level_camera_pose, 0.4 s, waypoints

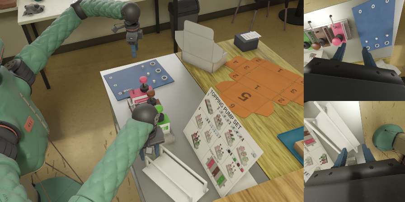R -62 881 658, 0 100 0, -95 0 -32, 46. L -131 778 1219, 0 100 0, 11 0 99, 50. Camera 1082, -4 68 74, 100 6 0
R485720414500600500405500468046 L467695555500600500511500599050

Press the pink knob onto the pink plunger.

done
